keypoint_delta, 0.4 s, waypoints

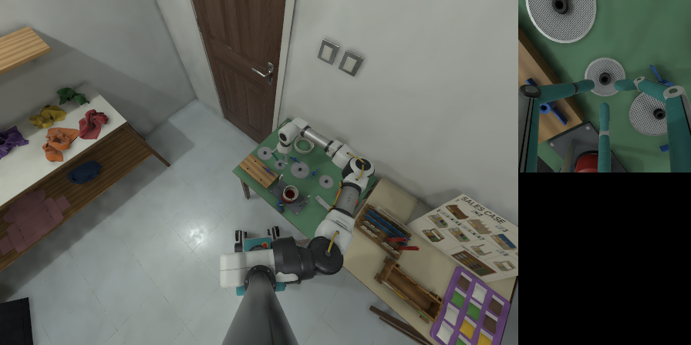R 139 1005 517, 0 100 0, 98 0 -20, 32, tips 0 -23 199, 19 11 199, -20 11 199. Base. Camera 1079, 0 92 39, 100 0 0

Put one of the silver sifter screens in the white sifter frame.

R501560500495501502504501500t500500500i500500500m501500500 B500500500
